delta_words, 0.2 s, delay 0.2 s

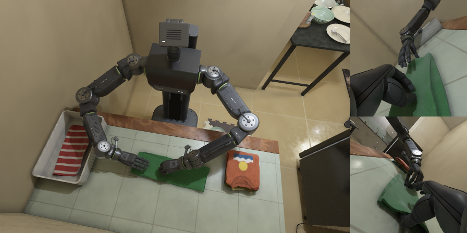R -174 1031 261, 43 89 -13, 86 -45 -25, 74, tips 11 23 103, 20 108 94, 3 112 99, -12 108 94, -28 97 79. L -35 1027 230, -36 93 -6, 92 37 15, 6, tips 13 -30 104, 18 -48 105, 3 -49 105, -11 -49 102, -23 -51 92. Base. Camera 1909, 2 89 46, 100 -2 0

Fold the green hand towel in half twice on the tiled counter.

R right 3 up 2 tipright 1 open 1t501500500i501500500m500500500r500499500l500500500 L right 0 open 1t500500500m500501500r500500500l500500500 B500500500
